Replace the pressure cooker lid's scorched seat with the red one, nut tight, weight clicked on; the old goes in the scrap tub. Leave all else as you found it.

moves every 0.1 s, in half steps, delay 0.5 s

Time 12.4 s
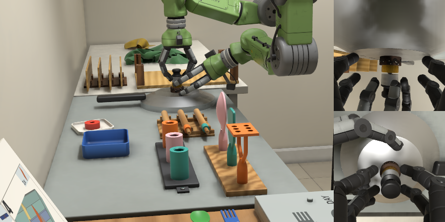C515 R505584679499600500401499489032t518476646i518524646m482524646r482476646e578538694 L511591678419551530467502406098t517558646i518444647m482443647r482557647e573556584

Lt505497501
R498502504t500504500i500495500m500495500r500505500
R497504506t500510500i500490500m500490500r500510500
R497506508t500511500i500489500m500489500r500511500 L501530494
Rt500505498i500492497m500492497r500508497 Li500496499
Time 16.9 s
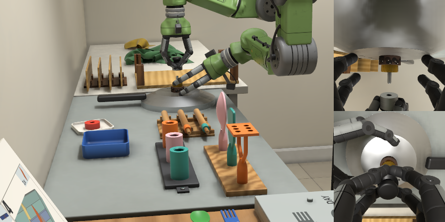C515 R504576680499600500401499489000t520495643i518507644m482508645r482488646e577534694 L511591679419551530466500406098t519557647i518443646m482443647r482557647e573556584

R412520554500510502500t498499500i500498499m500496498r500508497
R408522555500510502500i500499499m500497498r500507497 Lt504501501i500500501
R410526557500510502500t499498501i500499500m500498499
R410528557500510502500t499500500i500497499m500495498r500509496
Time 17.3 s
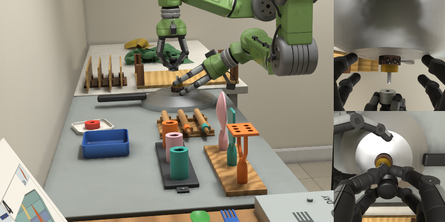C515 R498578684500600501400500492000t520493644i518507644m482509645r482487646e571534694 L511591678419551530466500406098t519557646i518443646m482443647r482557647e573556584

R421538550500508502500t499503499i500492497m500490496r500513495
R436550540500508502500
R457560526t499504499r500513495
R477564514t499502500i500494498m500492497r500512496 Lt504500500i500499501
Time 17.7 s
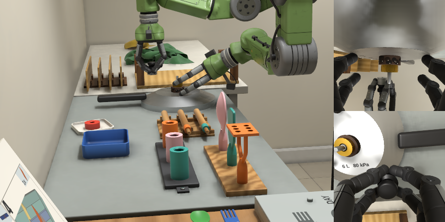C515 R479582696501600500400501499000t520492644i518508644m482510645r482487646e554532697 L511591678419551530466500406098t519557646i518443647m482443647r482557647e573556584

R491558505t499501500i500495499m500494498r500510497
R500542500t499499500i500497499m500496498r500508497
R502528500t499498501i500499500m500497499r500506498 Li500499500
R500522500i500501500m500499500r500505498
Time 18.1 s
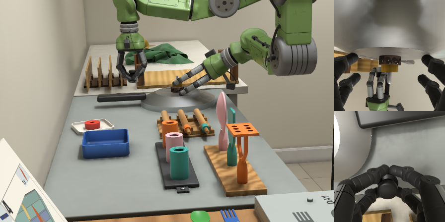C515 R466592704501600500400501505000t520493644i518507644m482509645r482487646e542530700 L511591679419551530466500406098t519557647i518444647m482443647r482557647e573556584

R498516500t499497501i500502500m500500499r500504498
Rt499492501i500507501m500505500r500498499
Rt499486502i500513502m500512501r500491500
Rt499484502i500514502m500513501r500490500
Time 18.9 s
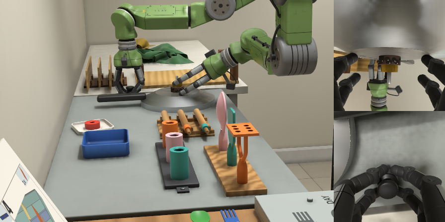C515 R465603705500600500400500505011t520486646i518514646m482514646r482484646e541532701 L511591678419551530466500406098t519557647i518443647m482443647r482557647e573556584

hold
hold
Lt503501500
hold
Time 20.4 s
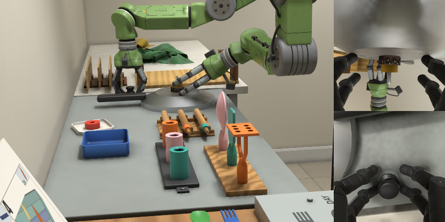C515 R465600705500600500400500505032t519476647i518524647m482524646r482476646e542531701 L511591678419551530466501406098t518557647i518443646m482443647r482557647e573556584

R581472450500516498500 Li500499500
R583476448500518498500 Lt505501500
R583478448500518498500
R584480446498516498500
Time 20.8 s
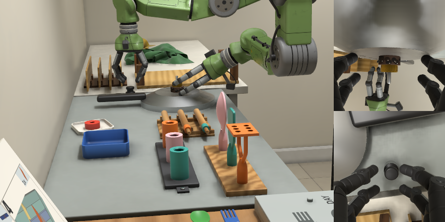C515 R469588702500600500400499507032t519476647i518524647m482524646r482476646e548531699 L511591679419551530466501406098t518557647i518443647m482443647r482557647e573556584

R581484448498516498500
R568492458500512496500
R549498471500510496500
R526502484
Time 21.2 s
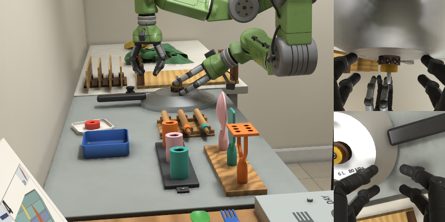C515 R486581691499600500402499519032t519476647i518524647m482524646r482476646e564536695 L511591679419551530466501406098t518557647i518443647m482443647r482557647e573556584

hold
hold
hold
R498502500
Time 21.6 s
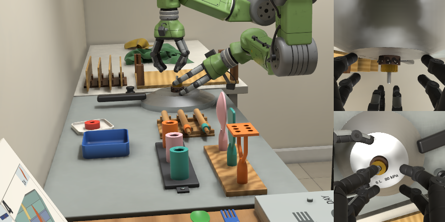C515 R502578682499600500404499529032t519476647i518524647m482524646r482476646e576537694 L511591679419551530466500406098t519557647i518443647m482443647r482557647e573556584

hold
R500514502t500505500i500494500m500495500r500505500e504502500
R500536504e512510503
R500552504t500505500e510522503 Le502500496
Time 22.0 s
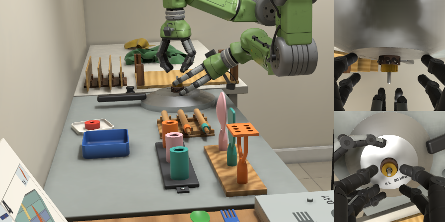C515 R504578680500600500405500530032t519476647i518524647m482524646r482476646e576537694 L511591679419551530466500406098t519557647i518443647m482443647r482557647e573556584

R500554504t500505500i500494500m500495500r500505500
R498540502t500505500i500494500m500496500r500505500 Lt504501500i500500501
R498522502t500505500i500494500m500495500
Rt500505500i500494500m500495500r500505500
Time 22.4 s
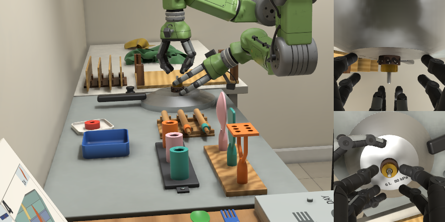C515 R504581680500600500405500530025t519479647i518520647m482521646r482479646e577538694 L511591679419551530466500406098t519557647i518443647m482443647r482557647e573556584

Rt500505500i500499500m500495500r500505500
Rt500505500m500495500r500505500 Lt504502500i500501500
Rt500502499i500495498m500497499r500503499 Li500500499
Rt500505497i500488495m500492496r500507496
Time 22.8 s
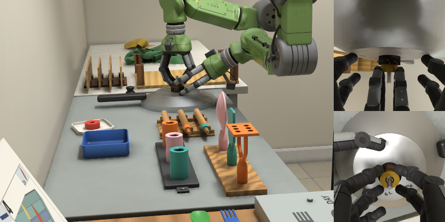C515 R504590681500600500405500530013t519485647i518514647m482516646r482484646e578542694 L511591679419551530466500406098t519557647i518443647m482443647r482557647e573556584

Rt500506496i500485494m500489495r500510495
Ri500487495m500491496r500508496 Li500500501
Rt499507498
hold
R498500500500476500500m500492497r500508498
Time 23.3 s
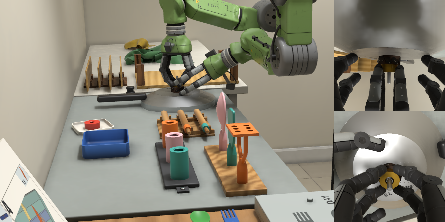C515 R505590681500600500405500530008t519489647i518513647m482513647r482487647e578542694 L511591679419551529466500406098t519557647i518443646m482443647r482557647e573556584

R498500500500432500500
R498500500500398500500
R498500502500386500500
R498500502500386500500t500507497i500488495m500491496r500510496
R498500502500386500500t500508496i500487494m500489495r500511495e502478500 Le502502496
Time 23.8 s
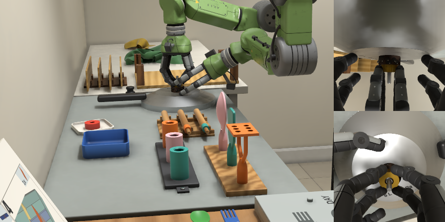C515 R504590681500600500404500529004t519490646i518510646m482511646r482489645e578542694 L511591679419551530466500406098t519557647i518443646m482443647r482557647e573556584

R498500500500386498500t499509496i500485494m500488495r500513495 Li500501502
R498500500500386500500t499508496
R498498500500386500500r500512495
R500500502500386500500i500486494 Li500500501
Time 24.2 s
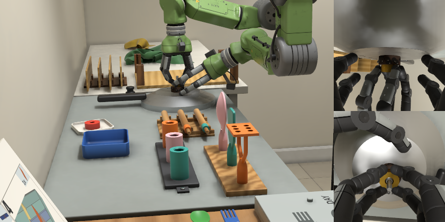C515 R504590681500600500409500458003t519491646i518510646m482511646r482489646e579540695 L511591679419551530466500406098t519557647i518443646m482443647r482557647e573556584

R498500500500386500500
R498500500500386500500 Lt503501500i500500499
R498500502500384500500e502478500 Le503500494
R498500502500384500500
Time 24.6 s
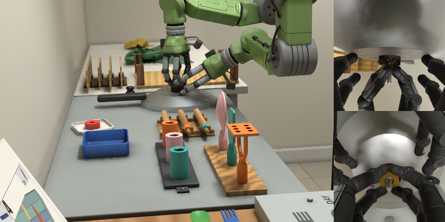C515 R504590681500600500469500405002t519491646i518509646m482510645r482490646e579536695 L511591679419551530466501406098t519557647i518443647m482443647r482557647e573556584

R500500502500386500500
R498498502500386500500
R498500502500386500500 Li500500501
R498500500500386500500
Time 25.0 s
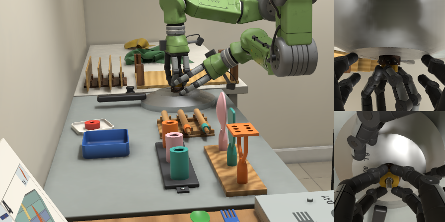C515 R504590681500600500550500413002t519491646i518509646m482510645r482490646e580532695 L511591679419551530466501406098t518557647i518443647m482443647r482557647e573556584

R498500500500386500500e502504500 Le502500498
R498500500500386500500
R498500500500386500500e502504500
R498500502500386500500 Lt504500500
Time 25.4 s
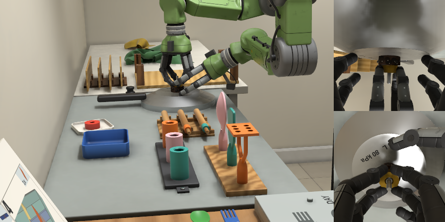C515 R504590681500600500598500479002t519491646i518509646m482510646r482490646e580529695 L511591679419551529466501406098t518557647i518443646m482443647r482557647e573556584

R498498502500384500500e502504500 Le502500496
R498500502500386500500
R498500500500386500500t499504498i500493497m500494498r500506497e500498500
R500500500500384500500t500499500i500499500m500499500r500501500e500500500
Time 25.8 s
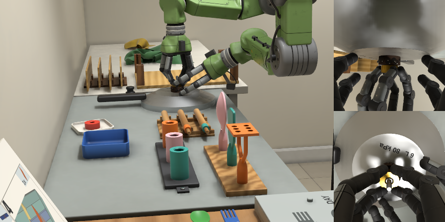C515 R504589681500600500582500557002t519491646i518509646m482509645r482490646e580529695 L511591678419551530466501406098t518557647i518443647m482443647r482557647e573556584

R500500500500410500500i500501500m500501500r500499500
R498500500500454498500t500499500i500501500m500502500r500499500
Rt500498500i500501500m500502500r500498500
Rt500497500i500502500m500503500r500497500
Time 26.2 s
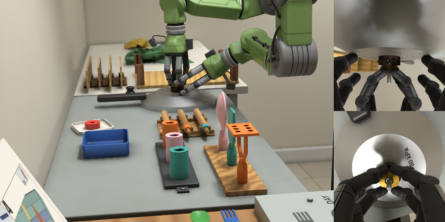C515 R504589681500600500513500599002t519491646i518509646m482509645r482490646e580529695 L511591678419551530466501406098t518557646i518443647m482443647r482557647e573556584

Rt499491500i500509499m500509500r500492500 Lt505500500
Rt499491500i500510499m500510500r500491500
Rt499494500i500509499m500509500r500495500
Ri500503500m500502500 Li500499501
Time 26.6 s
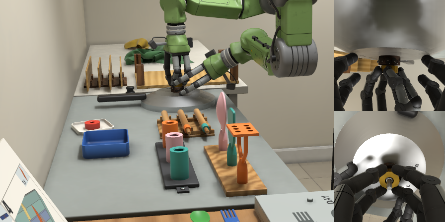C515 R504589681500600501462500592006t520489646i518512647m482511646r482488646e579528695 L511591678419551530466501406098t518557646i518443647m482443647r482557647e573557584

Ri500499500 Lt504500500
R498502502500514500500
R498502502500554500500 Li500499500
R498502502500590500500
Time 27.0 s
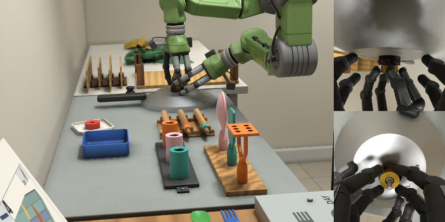C515 R504589681500600500462500592023t519481646i518520646m482520646r482480646e579528695 L511591678419551530466500406098t519557646i518443647m482443647r482557647e573557584

R498502502500606500500
R498502502500610500500
R498502502500610500500
R498502500500610500500
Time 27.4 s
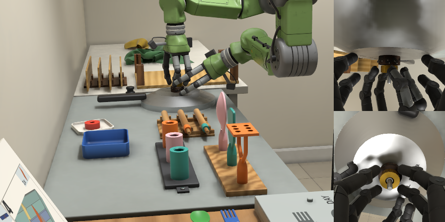C515 R504589681500600501470500595024t518480646i518520646m482521646r482479646e579529695 L511591678419551530466500406098t519557646i518443647m482443647r482557647e573557584

R500502500500610500500
R498500500500610500500 Lt503500501
R498502502500610500500
R498502502500610500500
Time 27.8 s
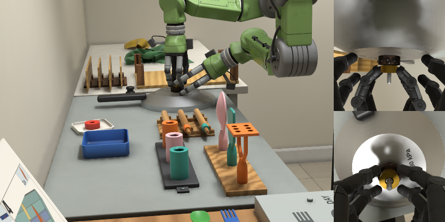C515 R504589681500600500545500590024t518480646i518520646m482520646r482479646e579533695 L511591679419551530466500406098t519557646i518443647m482443647r482557647e573557584

R498502502500610500500 Li500501500
R498502500500610500500 Lt504501500i500501500
R498500500500610500500
R498500500500610500500
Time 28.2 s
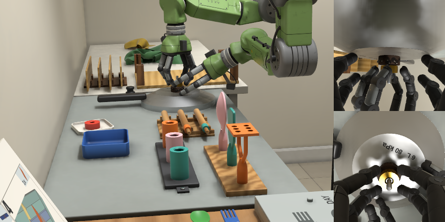C515 R504589681500600500595500530024t518480646i518520646m482520646r482479646e579537695 L511591678419551529466500406098t519557647i518443647m482443647r482557647e573557584

R498502502500610500500 Li500500501
R498502502498610498500e496506500 Lt504500500
R498500502498610500500
R498502500500610500500
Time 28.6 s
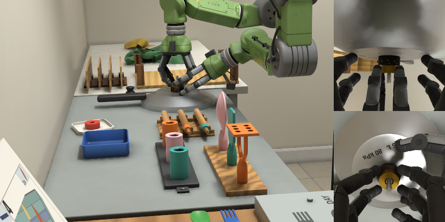C515 R504590681500600500588501452024t518480646i518520646m482520646r482479646e579540695 L511591679419551529466500406098t518557647i518443646m482443647r482557647e573557584

R498502500500610500500
R498500500500610500500
R498502502500610498500
R498502502500608498500t500503500i500497500m500497500r500503500
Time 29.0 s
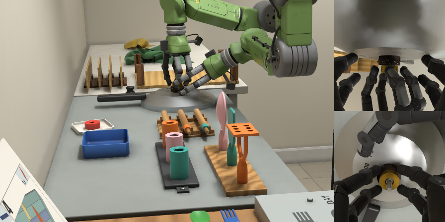C515 R504589681500600500527500404024t518480646i518520646m482520646r482479646e578543695 L511591678419551530466500406098t518557647i518443647m482443647r482557647e573556584

R498500502500610500500r500504500 Lt504500500
R498502502500610500500t500504500i500496500m500496500r500504500
R498502500498610500500t500504500i500496500m500496500r500504500
R498500500500596500500r500504500
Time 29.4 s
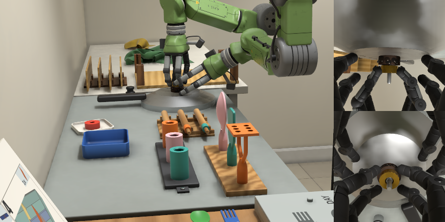C515 R505589681500600500449500414024t518480646i518520646m482520646r482479646e577546694 L511591678419551530466501406098t518557647i518443647m482443647r482557647e573556584

R498500502500556500500t500504500i500496500m500496500r500504500
Rt500501500i500499500m500499500r500501500
R500502502500502500500t500504499i500494498m500494498r500506498
R500502500500486500500t500506497i500491496m500491496r500509496
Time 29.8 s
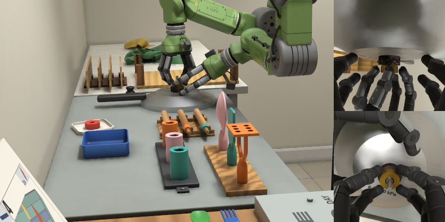C515 R504590681500600500403500476017t518483646i518517646m482517646r482483646e576549694 L511591678419551530466501406098t518557647i518443647m482443647r482557647e573556584

R498502500500444500500t500504498i500493497m500493497r500507497
R498500500500406500500t500504498i500493497m500494497r500506497
R498500500500388500500m500494498r500507498
R498500500500386500500t500505498i500491497m500492497r500508497
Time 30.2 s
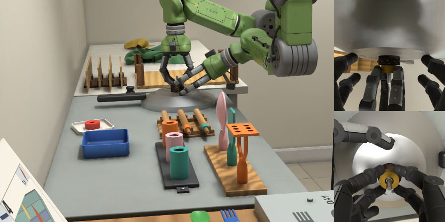C515 R504589681500600500401500511011t518486646i518514646m482514646r482486646e576550694 L511591678419551530466501406098t518557647i518443647m482443647r482557647e573556584

R498500502500386500500t500506498i500490496m500491496r500510496e504480500 Le504500496
R500500502500386500500i500489496m500490496
R500500502500386500500r500511495
R498500500500386500500
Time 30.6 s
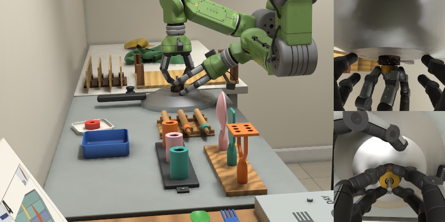C515 R504590681500600500406500466007t519489645i518512645m482511645r482489645e577548694 L511591679419551530466501406098t518557647i518443647m482443647r482557647e573556584

R498500500500386500500
R498500502500386500500
R498500502500386500500
R498500502500386500500
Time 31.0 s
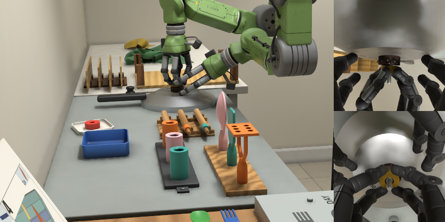C515 R504589681500600500462500407004t519490645i518511645m482510645r482490645e578545694 L511591678419551530466501406098t518557647i518443647m482443647r482557647e573556584

R498500500500386500500 Li500501500
R498500502500384500500
R498500502500384500500 Lt505500500
R498500502500386500500
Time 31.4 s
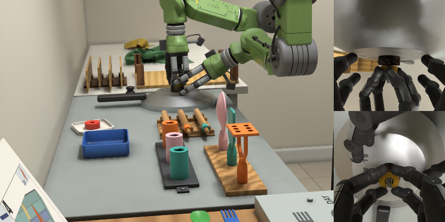C515 R504589681500600500543500410004t519490645i518510645m482510644r482490645e578542695 L511591678419551530466501406098t518557647i518443647m482443647r482557647e573556584

R498500500500386500500e506478501 Le503500494
R498500500500386500500
R498500502500386500500
R498500502500386500500 Li500501501
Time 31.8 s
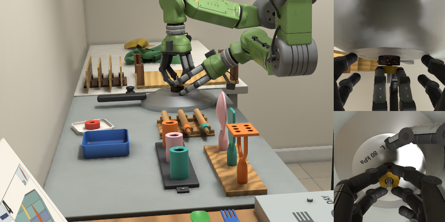C515 R504589681500600500596500471004t519490645i518510645m482510644r482490645e579538695 L511591678419551529466500406098t518557647i518443646m482443647r482557647e573556584

R498500500500386500500
R498500500500386500500
R498500500498386500500
R498500502498386500500i500491496m500492497r500509496 Lt504500501i500501501
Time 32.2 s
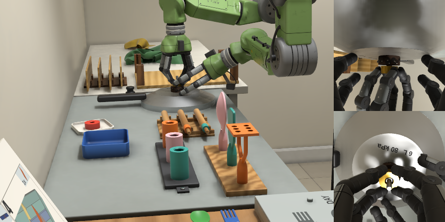C515 R504589681500600500586500551004t519490645i518510645m482510644r482490645e579534695 L511591679419551529466500406098t519557646i518443646m482443647r482557647e573556584

R498500502500384500500t499500499i500496498m500497499r500504498
R498500500500398500500t499494501i500505501m500505501r500495501
R498500500500440500500t499491502i500509502m500510502r500491502
Rt499491502i500510502m500510502r500491502
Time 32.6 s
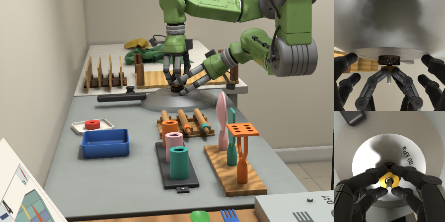C515 R504589681500600501520500598004t519490645i518510645m482510644r482490645e580531695 L511591679419551530466500406098t519557646i518443646m482443647r482557647e573556584

Rt500493501i500508501m500509502r500493501
R498502502t500498500i500503500m500503500r500497500 Lt503500500
hold
Ri500499500
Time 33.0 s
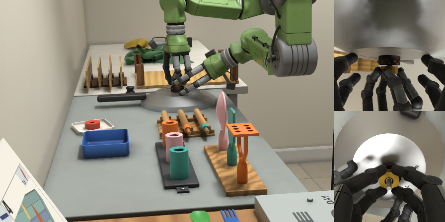C515 R504589681500600500447500585010t519487645i518513645m482512645r482487645e580528695 L511591678419551529466500406098t519557647i518443647m482443647r482557647e573556584

Rr500501500
R498502502
Lt504499500
hold
